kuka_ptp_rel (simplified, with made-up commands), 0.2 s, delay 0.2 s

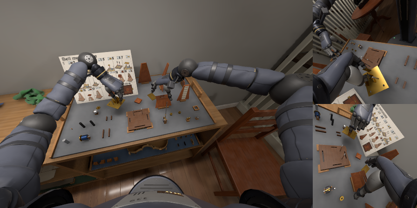R joints 89 33 -94 96 -96 48 -173, 561 -28 977, 0 0 -100, 54 84 0, 96, tips 15 -12 123, 21 106 124, 4 106 125, -13 107 122, -28 104 102. L joints 57 37 -40 79 95 -103 -75, 534 214 968, 1 0 -100, 36 93 1, 8, tips 15 -30 124, 15 -63 125, 7 -45 62, -10 -43 56, -22 -42 51. Torso joints 704. Base. Head 0 50. Camera 128 0 1411, 64 0 -77, 0 -100 0

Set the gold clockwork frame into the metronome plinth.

R: PTP_REL {A1 0.07, A2 0.01, A3 0.02, A4 0.07, A5 0.00, A6 0.06, A7 0.07}
L: PTP_REL {A1 4.18, A2 -1.17, A3 -7.81, A4 0.97, A5 4.38, A6 -0.67, A7 -5.34}
L: GRIP(0.0)
